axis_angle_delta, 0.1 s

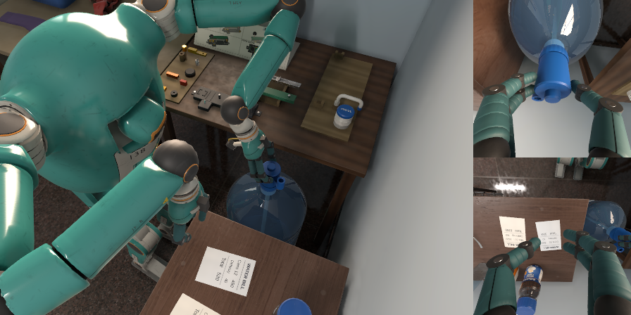R 385 -153 273, 0 0 -100, -16 99 0, 35, tips 0 -27 145, 12 25 147, -12 25 147. L 434 152 113, 45 6 -89, -15 99 -1, 51, tips 0 36 146, 12 -31 146, -12 -32 146. Base. Camera 620 -383 963, -28 51 -82, 88 48 0

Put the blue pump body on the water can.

right position: 0.0 0.0 0.0; gripper: 3.5; thumb: 0.0 0.0 0.0; index: 0.0 0.0 0.0; middle: 0.0 0.1 0.0
left position: 0.1 0.0 1.2; rotation: -0.92 -0.23 -0.32 0.2; gripper: 5.6; thumb: 0.0 0.2 0.0; index: 0.0 -0.4 0.0; middle: 0.0 -0.4 0.0
base: 0.0 0.0 0.0
